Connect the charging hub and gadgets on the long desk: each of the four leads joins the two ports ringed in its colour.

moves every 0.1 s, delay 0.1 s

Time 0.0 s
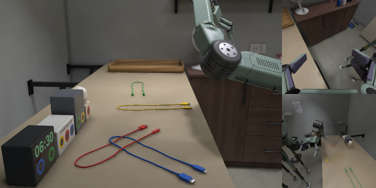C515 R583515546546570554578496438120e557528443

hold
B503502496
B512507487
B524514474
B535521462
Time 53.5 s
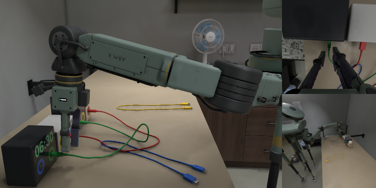C515 R453570395488599497500503600022e542531374

R536488501499473516500
R536493501501472516500
R537495501503471516500
R538497501505471515500
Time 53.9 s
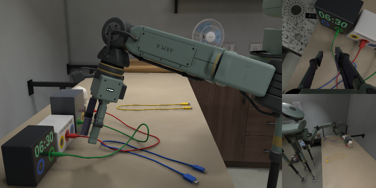C515 R469565396467594487461499592036e563530362

R539498501507471514500
R539499500509471512500
R539499500511471511500
R539500500513471508500
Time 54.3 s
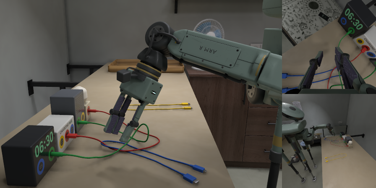C515 R486564396455587480428478566036e582531356

R539501500514471505500
R539502500515470503500
R537502500516470501500
R537503499517469497500
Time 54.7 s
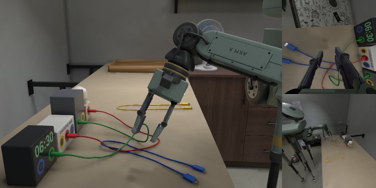C515 R503565396457588479411462524036e596534354

R534503499516470494500
R532504499515470491500e518480505
R531505499515470489500e517471509
R527505499514470486500e514464511
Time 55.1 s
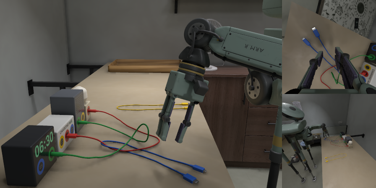C515 R517566395474595484408470474036e605531355

R523507499512472484500e505470509
R518510499509478485500
R513512499506485488500
R507513499503492493500
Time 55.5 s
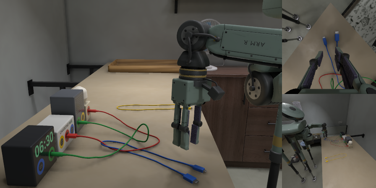C515 R526570395498600494421495440036e608520359

R502512500501498497500
R500507501
hold
R500500500500500500500
